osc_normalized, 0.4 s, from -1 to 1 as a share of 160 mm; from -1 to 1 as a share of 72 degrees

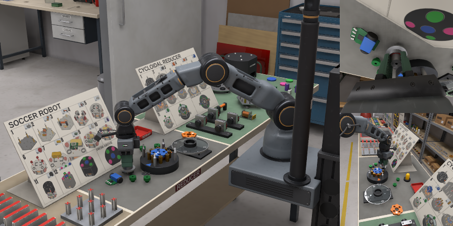R 498 364 46, -1 -1 -100, 56 -83 0, 23. Base. Camera -544 1677 899, 51 -78 -37, -84 -54 -2

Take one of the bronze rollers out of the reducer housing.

[-0.004, 0.001, 0.033, 0.000, 0.000, 0.000, 0.25, 0.000, 0.000, 0.000]
